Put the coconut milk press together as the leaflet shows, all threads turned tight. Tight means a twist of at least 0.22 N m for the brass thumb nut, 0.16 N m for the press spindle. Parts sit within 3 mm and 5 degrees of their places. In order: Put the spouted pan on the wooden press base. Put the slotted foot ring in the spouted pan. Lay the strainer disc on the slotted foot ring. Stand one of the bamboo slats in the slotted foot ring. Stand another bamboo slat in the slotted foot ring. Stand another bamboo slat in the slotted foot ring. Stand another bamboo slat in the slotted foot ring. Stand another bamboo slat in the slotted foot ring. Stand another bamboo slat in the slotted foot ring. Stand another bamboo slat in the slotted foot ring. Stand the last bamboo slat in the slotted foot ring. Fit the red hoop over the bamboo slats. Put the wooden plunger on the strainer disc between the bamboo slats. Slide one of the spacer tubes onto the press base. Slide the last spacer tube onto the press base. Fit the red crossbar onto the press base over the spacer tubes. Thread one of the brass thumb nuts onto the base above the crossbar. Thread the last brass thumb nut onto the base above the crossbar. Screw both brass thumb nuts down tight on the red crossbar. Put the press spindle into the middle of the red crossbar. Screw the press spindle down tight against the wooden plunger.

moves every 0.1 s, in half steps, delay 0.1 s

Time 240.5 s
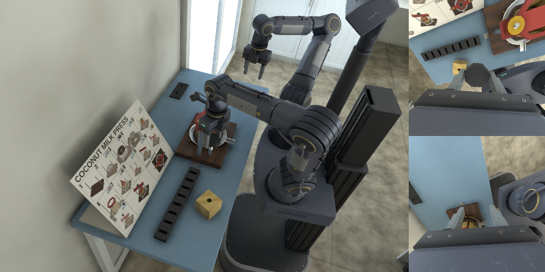C546 R566685531500600500587500451059e639634556 L518685435499600499561501579055e566616377

L497428605502458500500
L497436605502458500500
L496460597500460500500
L497484591500462500500
L496502599502460500500
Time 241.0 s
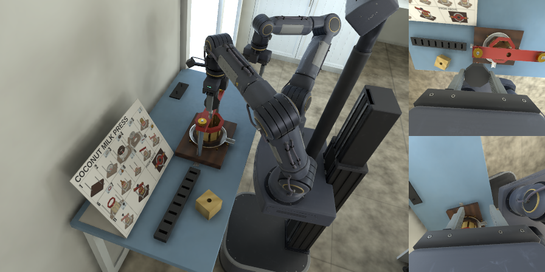C546 R565685531500600500587500451059e639634556 L518670461500600499530501595055e551619391

L496508607502456500500
L499510593502462500500
L501510569502472500500
L500518536502484502500
L500526512
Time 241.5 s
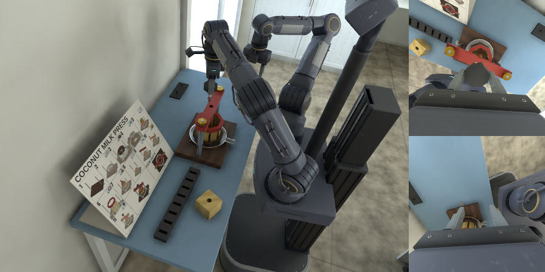C546 R565685531500600500587500451059e639634556 L517672486500600500496501600055e543623413

L500518500502498500500
hold
hold
hold
hold
hold
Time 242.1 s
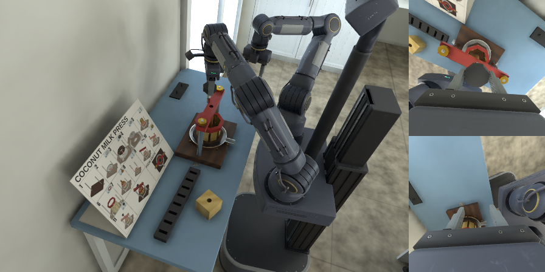C546 R566685531500600500587500451059e639634556 L517676488500600500493500600055e543624414

hold
L503498496
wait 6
L513506496
L521514497498500500500
L518516499e494502497
L512518500
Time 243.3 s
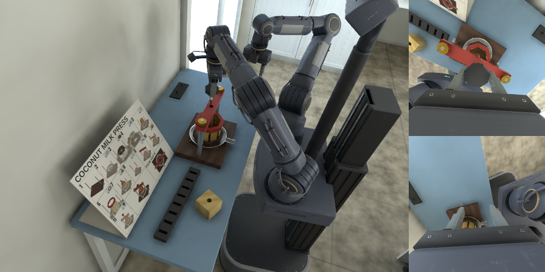C546 R566685531500600500587500451059e639634556 L519678488500600499493501600055e543624414

L507518497
L503512496
R502498498
L501500496
hold
